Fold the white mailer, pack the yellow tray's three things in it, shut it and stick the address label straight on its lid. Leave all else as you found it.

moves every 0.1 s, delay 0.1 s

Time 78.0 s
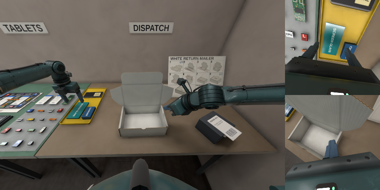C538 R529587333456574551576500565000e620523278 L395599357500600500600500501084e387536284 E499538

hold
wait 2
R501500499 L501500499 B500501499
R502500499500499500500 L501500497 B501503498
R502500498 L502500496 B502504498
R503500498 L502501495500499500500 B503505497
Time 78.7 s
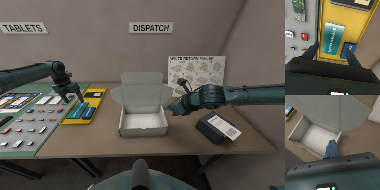C538 R530587333456574551575500566000e620523278 L396599356500600500600500501084e386536283 E499538

R504500497 L504500494 B504507497
R505500496500499500500 L504500493 B505508496
R505501496 L504501492500499500500 B505509495
R506501496499499500500 L505500491 B505510495
R507500495 L506499489500499500500 B506511494
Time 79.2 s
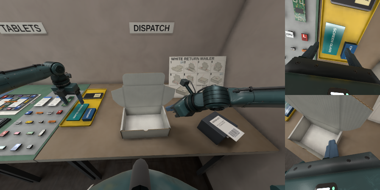C538 R532587331455574550575500566000e622524275 L398599353500600500600500502084e384536280 E499538

R507500495500498500500 L506500489500498500500 B507512494
R507500495 L506501489 B507513494
R508500495500499500500 L506500488500499500500 B507513493
R508500494500499500500 L507500488500499500500 B508514493
R509500494500498500500 L508500488499498500500 B508514493
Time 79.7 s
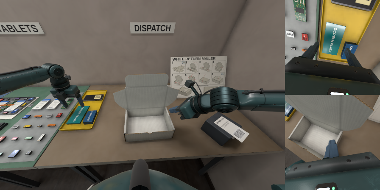C538 R536587328454574549573500568000e626526268 L402599346499600500600501505084e380535276 E499538

R508500495 L508500488 B508514493
R508500495500499500500 L507500487500499500500 B508514492
R509501494500498500500 L507500487500498500500 B508514492
R509501494 L508500488e496498493 B507514493
R508500495500499500500 L508500488500499500500e496495492 B507514493
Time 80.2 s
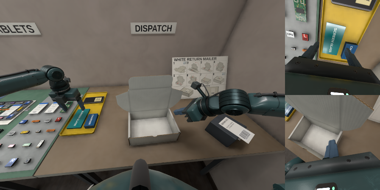C538 R541587326453574547571500571000e630528262 L406599340499600500600501508084e378536272 E499538

R508500495500499500500 L507500488500499500500e496499493 B507513493
R508500496500498500500 L507500489500499500500e497501495 B507512494
R507500496 L507500490500499500500 B507511494
R507500496 L506500491500499499500 B506511494
R506500496500499500500 L505500492500499499500 B505510495
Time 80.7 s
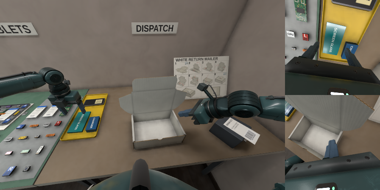C538 R545586323451574546569500572000e633532254 L410598334499600500600501510084e375535268 E499538

R505500496 L505500492500499500500 B505509496
R505500497500499500500 L505500493500499500500 B504508496
R504501498 L504500495 B504506496
R503500499 L503500496 B503505497
R503500499 L502500497 B502504498
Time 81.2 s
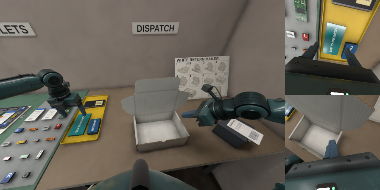C538 R548587321451574546568500573000e634535251 L413599330500600500599500511084e375535266 E499538

L501500498
hold
hold
hold
hold
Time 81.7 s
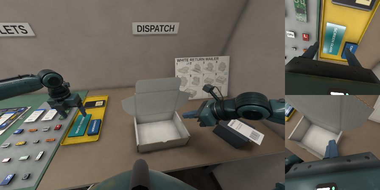C538 R549586321451574546568500573000e635535250 L413599329500600500599500512084e375535266 E499538

R499508507 L502514500500499500500
R499517513e495499516 L504527499
R499522512e497504514 L504533500500499500500
R499521506e498506510 L503530500
R500518502e499505506 L502523500
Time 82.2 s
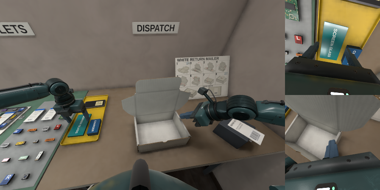C538 R548594325451574545568501573000e633535255 L414610329500600500599500513084e376538267 E499538

R501514501500500499500e499507504 L500517499
R502509501e499505502 L500509500
Re500500502 L500503501
hold
L500500501500500500496
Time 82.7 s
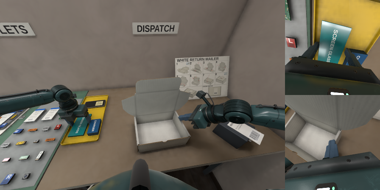C538 R548596326450573546568500574000e633537256 L415616329500600500599500513084e376540269 E499538

hold
L500500501499500500496
hold
L501500501500500500496
hold
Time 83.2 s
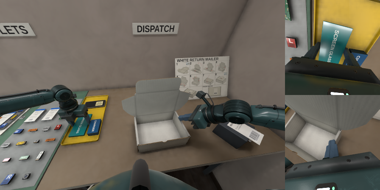C538 R548596326450573546568500574000e633537256 L415616329500600500599500513075e376540269 E499538

hold
L500501501500500500496
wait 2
L500488501
L502475500500502500500
L511465495500509500500
L523463489500519501500
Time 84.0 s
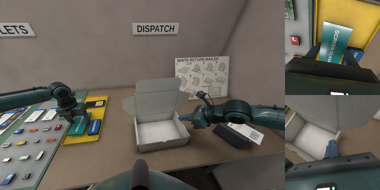C538 R548596326450573546568500574000e633537256 L415610329500600500599500512074e376539268 E499538

L534472484500528501500
L542484481499535500500e507489511
L545491479499538500500
L545492479499538500500
L545492479499537500500
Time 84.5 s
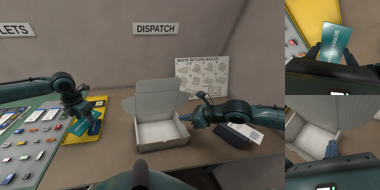C538 R548596326450573546568500574000e633537256 L437596319500600501588501452074e380533274 E499538

L546493479499537500500
L550493480500537499500
L553493482500536499500e531490532
L557493487499530500500e541488537
L560494493499523500500e550491538
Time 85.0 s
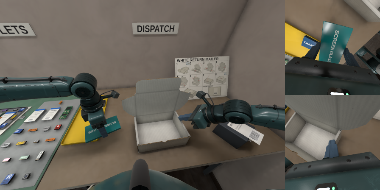C538 R548596326450573546568500574000e633537256 L464592308500600500536500407074e396528291 E499538

L561496501500515500500e555495535
L561498506500508499500e557496529
L562499510500504499500
L562499512
L561502512
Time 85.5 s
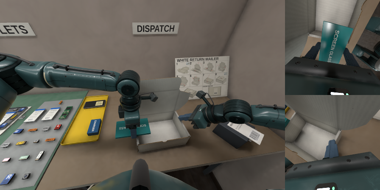C538 R548596326450573546568500574000e633537256 L498590310499600500515500401074e428526306 E499538

L557509512500499499500
L540528510e540515505
L521546507e522521503
L508548504
L502542503
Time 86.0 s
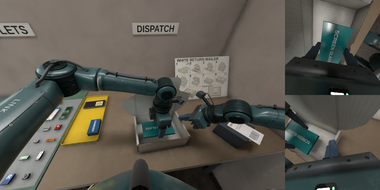C538 R548596326450573546568500574000e633537256 L519601314500600500515500401074e446533309 E499538

L500531502
L499520502
L499510501
hold
L500501501
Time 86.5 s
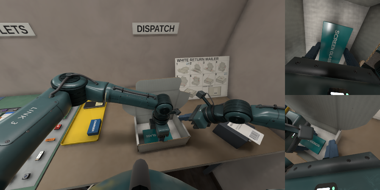C538 R548596326450573546568500574000e633537256 L520616314500600500516500401074e448541309 E499538

hold
L500501501499500500511
hold
hold
hold
L500498501
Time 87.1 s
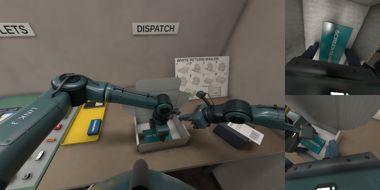C538 R548596326450573546568500574000e633537256 L520616314500600500516500401085e448542309 E499538

L500482501
L500464501
L497450500e493469498
L490446499500500500496
L470461495
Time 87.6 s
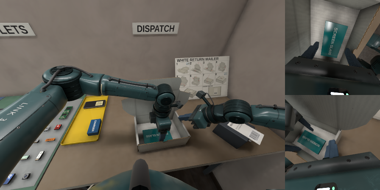C538 R548596326450573546568500574000e633537256 L519598314500600500516500401085e444530309 E499538

L450480491
L439493490500500501500
L437498491e440496484
L437500496e439498478
L437501504e441502473
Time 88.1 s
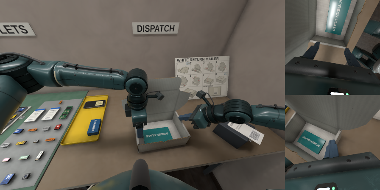C538 R548596326450573546568500574000e633537256 L490589309500600501516501401081e413526301 E499538

L440503517499500500497e448506471
L445503529e459507473
L451504540
L456505546500499501500
L459505549
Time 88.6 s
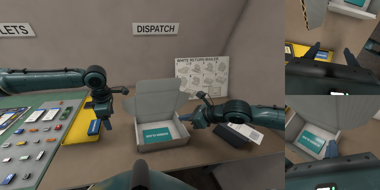C538 R548597326450573546568500574000e633537256 L459590322501600500516500401078e392530288 E499538

L459505550
L460505550e500502500
L460505550
L461505550
L461506550500499500500
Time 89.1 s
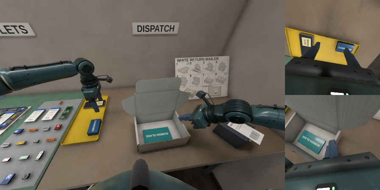C538 R548596326450573546568500574000e633537256 L436592348500600500517500401078e393533289 E499538

L462508549
L466511545
L476517532
L488520519
L496514509
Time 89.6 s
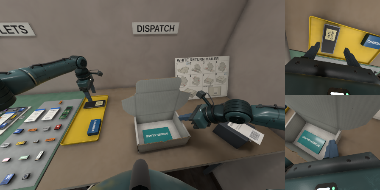C538 R548596326450573546568500574000e633537256 L418598369500600499518499402078e403539297 E499538

L500506504
hold
hold
hold
hold
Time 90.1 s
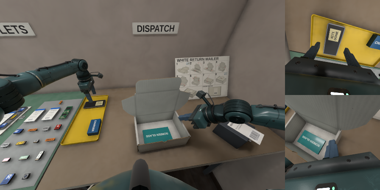C538 R548596326450573546568500574000e633537256 L417600370500600500518500402078e403539298 E499538

L500501502
L501501503
L501501502
hold
hold
L500513500500500500504e500503501
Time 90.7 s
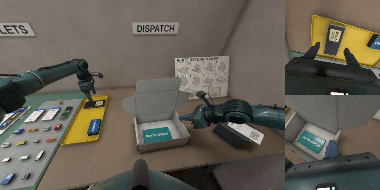C538 R548596326450573546568500574000e633537256 L417601371500600500518500402078e404539298 E499538

L499525499e499507500
L499529499
L500527500500499499500
L501522501
L500515501
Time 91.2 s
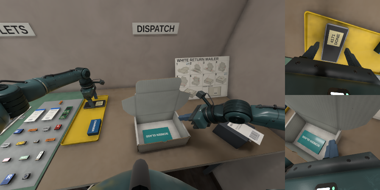C538 R548596326450573546568500574000e633537256 L417613370500600500518500402082e404544298 E499538

L500508501
hold
hold
L500500501500500500496
hold
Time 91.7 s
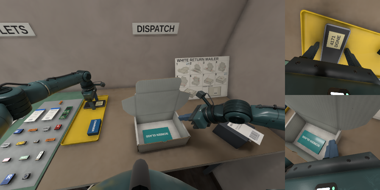C538 R548596326450573546568500574000e633537256 L417616370500600500518500402078e404546298 E499538

L500501501499500500496
hold
L501501501500500501496
hold
L500501501500500500496
